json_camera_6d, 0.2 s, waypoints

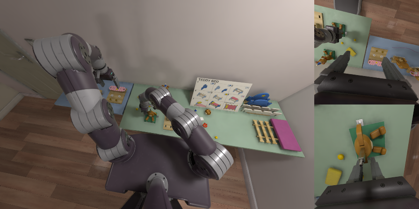R -100 64 934, -3 51 86, -16 85 -51, 26. L -304 -126 683, 0 51 86, -99 -12 7, 94. Base. Camera 909, 0 -51 -86
{"right": {"position": [-0.100, 0.064, 0.934], "rotation": [0.987, 0.153, -0.054, -0.159, 0.845, -0.510], "gripper": 0.026}, "left": {"position": [-0.304, -0.126, 0.683], "rotation": [-0.139, 0.852, -0.505, -0.990, -0.119, 0.071], "gripper": 0.094}, "base": [0.000, 0.000, 0.000]}

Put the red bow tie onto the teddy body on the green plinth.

{"right": {"position": [-0.103, 0.058, 0.923], "rotation": [0.987, 0.149, -0.060, -0.159, 0.847, -0.508], "gripper": 0.026}, "left": {"position": [-0.304, -0.126, 0.683], "rotation": [-0.139, 0.853, -0.504, -0.990, -0.120, 0.070], "gripper": 0.094}, "base": [0.000, -0.001, 0.000]}
